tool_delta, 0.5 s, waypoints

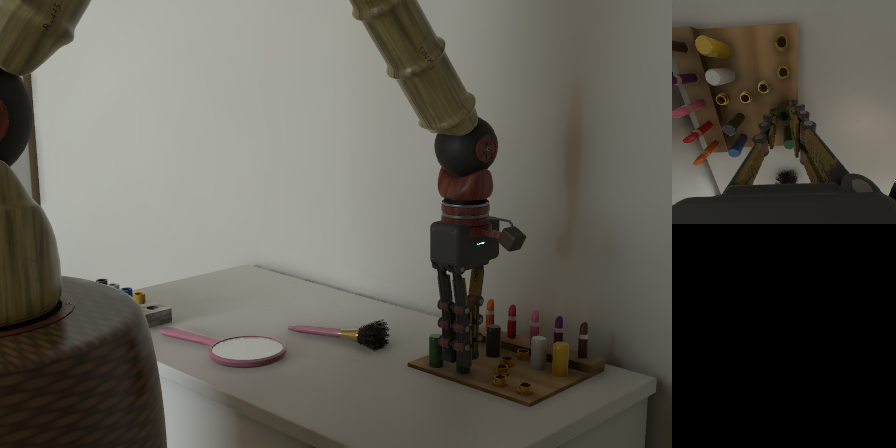R 172 434 1226, 1 100 0, -73 0 -69, 18. Base. Camera 477, 0 21 98, 100 1 0

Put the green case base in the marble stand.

R500500484500500500490 B500500500
